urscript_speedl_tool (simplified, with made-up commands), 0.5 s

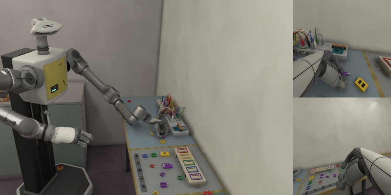R -221 621 860, 57 67 47, 81 -38 -44, 8, tips 17 33 122, 19 68 124, 7 46 80, -11 44 71. L 162 898 1319, 35 79 -50, -82 0 -58, 0, tips 18 -39 121, 20 -59 123, 7 -47 76, -11 -43 68. Base. Camera 901, 2 42 91, 100 -5 0

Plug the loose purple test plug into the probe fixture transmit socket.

right: speedl(in_tool([-0.001, 0.000, 0.001, 0.00, 0.00, 0.00]), a=5)
right: rq_move(235)
right: set_thumb([0.000, 0.000, 0.000])
right: set_index([0.000, 0.000, 0.000])
right: set_middle([0.000, 0.000, 0.000])
right: set_ring([0.000, 0.000, 0.000])
left: speedl(in_tool([0.034, 0.000, -0.044, 0.00, 0.00, 0.00]), a=5)
left: rq_move(255)
left: set_thumb([-0.004, 0.026, 0.014])
left: set_index([-0.005, -0.022, 0.018])
left: set_middle([0.000, 0.000, -0.011])
left: set_ring([0.000, -0.003, -0.011])
set_base([0.000, 0.000, 0.000])
